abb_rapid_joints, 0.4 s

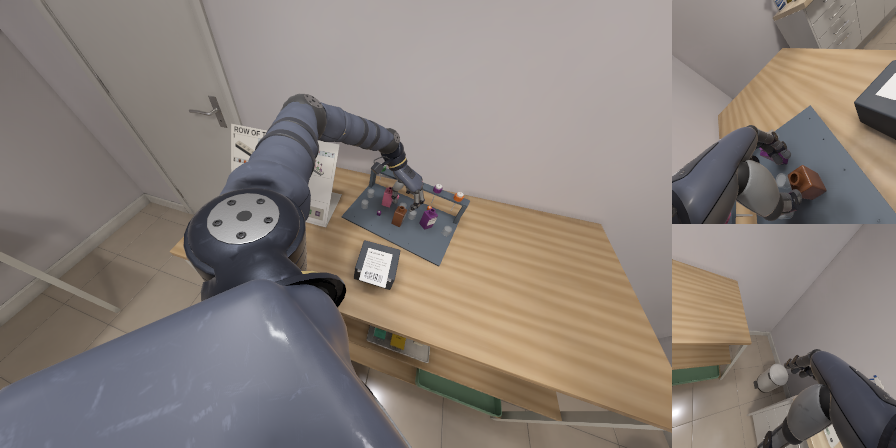R joints -51 82 99 121 95 -99 23, 351 -437 486, 0 0 -100, 100 0 0, 96, tips 15 -12 123, 21 106 124, 4 106 125, -13 107 122, -28 104 102. L joints 85 62 -118 60 -31 52 90, 549 455 116, 0 0 -100, -50 86 0, 43, tips 15 -18 124, 24 -76 125, 6 -76 125, -10 -41 66, -21 -40 59. Torso joints 820. Base. Head 63 51. Camera 85 68 686, 29 56 -77, 89 -46 0
T_ROB_R: MoveAbsJ [-51.2,82.0,98.8,120.9,95.3,-99.2,23.3], vmax, fine, tool0;
T_ROB_R: g_MoveTo 96.0;
T_ROB_R: Set_thumb [14.9,-12.0,123.1];
T_ROB_R: Set_index [21.1,105.7,124.2];
T_ROB_R: Set_middle [3.9,106.3,125.3];
T_ROB_R: Set_ring [-12.6,106.7,121.6];
T_ROB_R: Set_little [-28.2,104.4,102.2];
T_ROB_L: MoveAbsJ [85.1,62.2,-118.0,60.3,-31.0,52.4,90.1], vmax, fine, tool0;
T_ROB_L: g_MoveTo 42.9;
T_ROB_L: Set_thumb [15.1,-17.9,124.3];
T_ROB_L: Set_index [24.0,-76.0,125.4];
T_ROB_L: Set_middle [6.1,-75.7,125.3];
T_ROB_L: Set_ring [-9.7,-40.6,66.4];
T_ROB_L: Set_little [-21.0,-39.6,59.4];
Set_torso [819.5];
Set_base [0.0,0.0,0.0];
Set_head [62.7,50.7];

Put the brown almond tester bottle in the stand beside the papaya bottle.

T_ROB_R: MoveAbsJ [-51.3,82.0,98.8,120.8,95.3,-99.2,23.2], vmax, fine, tool0;
T_ROB_L: MoveAbsJ [83.7,61.6,-117.5,59.1,-30.3,52.3,89.0], vmax, fine, tool0;
T_ROB_L: g_MoveTo 45.9;
T_ROB_L: Set_thumb [15.0,-14.9,124.3];
T_ROB_L: Set_index [24.0,-78.0,125.4];
T_ROB_L: Set_middle [6.1,-78.7,125.3];
T_ROB_L: Set_ring [-9.7,-40.6,65.8];
T_ROB_L: Set_little [-20.8,-39.6,59.5];
Set_base [0.1,0.0,0.0];
Set_head [62.5,50.7];
